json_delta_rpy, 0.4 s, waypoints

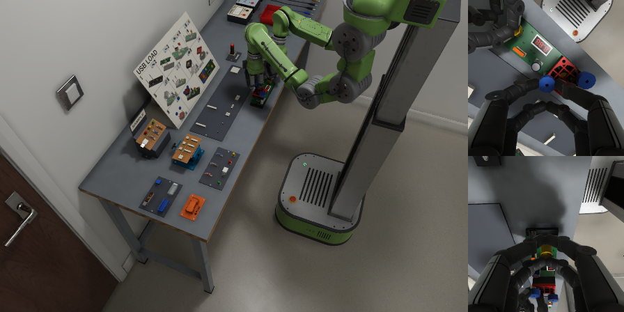R 389 -72 904, 2 35 -94, -100 3 -1, 0, tips 18 -7 146, 18 6 146, -18 5 145, -18 -8 145. L 434 41 932, 0 1 -100, -60 80 1, 18, tips 18 18 146, 18 -16 146, -18 -5 143, -18 7 143. Base. Camera 87 1127 1997, 22 -54 -81, -93 -37 -1

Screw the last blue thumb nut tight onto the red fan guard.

{"right": {"position": {"x": -1.3, "y": -0.6, "z": -8.8}, "rotation": {"roll": -0.9, "pitch": 0.5, "yaw": 0.0}, "thumb": {"thumb_x": 0.0, "thumb_y": 2.7, "thumb_z": -1.1}, "index": {"index_x": 0.0, "index_y": -2.8, "index_z": -1.0}, "middle": {"middle_x": 0.0, "middle_y": -3.7, "middle_z": -0.2}, "ring": {"ring_x": 0.0, "ring_y": 3.0, "ring_z": -0.2}}, "left": {"position": {"x": 2.5, "y": -16.9, "z": -0.3}, "rotation": {"roll": -0.4, "pitch": -0.1, "yaw": -56.8}, "grip": 0.02, "thumb": {"thumb_x": -0.1, "thumb_y": -12.9, "thumb_z": -4.9}, "index": {"index_x": 0.0, "index_y": 15.4, "index_z": -5.8}, "middle": {"middle_x": 0.0, "middle_y": 5.3, "middle_z": -3.3}, "ring": {"ring_x": 0.0, "ring_y": -6.2, "ring_z": -3.1}}, "base": {"forward": 0.1, "left": 0.0, "turn_left": 0.0}}
